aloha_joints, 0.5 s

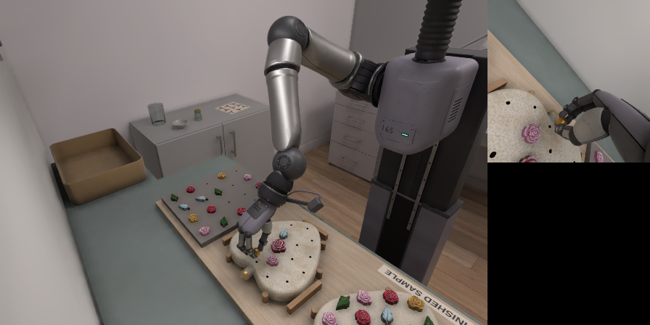R joints 124 12 30 103 64 36 -70, 544 -42 91, 0 0 -100, 100 -6 0, 8, tips 13 29 104, 20 50 105, 6 50 105, -9 36 47. Torso joints 835. Base. Camera 808 309 569, -49 -71 -51, -81 59 -5
[2.159, 0.201, 0.532, 1.802, 1.117, 0.626, -1.226, 0.10, 0.013, 0.029, 0.104, 0.020, 0.050, 0.105, 0.006, 0.050, 0.105, -0.009, 0.036, 0.047, 0.835, 0.000, 0.000, 0.000]

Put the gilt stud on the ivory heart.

[2.120, 0.199, 0.528, 1.791, 1.064, 0.630, -1.183, 0.00, 0.014, 0.042, 0.100, 0.019, 0.043, 0.103, 0.005, 0.045, 0.103, -0.009, 0.036, 0.047, 0.835, 0.000, 0.000, 0.000]
